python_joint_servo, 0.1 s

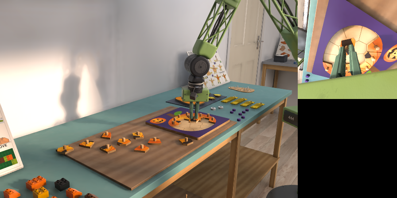R joints 6 34 121 0 24 -80, 719 -73 60, 1 0 -100, 96 -29 1, 11. Torso joints 557. Base. Camera 1265 1012 497, -29 -92 -28, -96 30 0
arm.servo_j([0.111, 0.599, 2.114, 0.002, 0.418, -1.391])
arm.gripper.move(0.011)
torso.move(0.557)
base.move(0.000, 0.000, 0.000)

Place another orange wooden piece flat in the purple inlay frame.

arm.servo_j([0.174, 0.571, 2.194, 0.014, 0.375, -1.535])
arm.gripper.move(0.008)
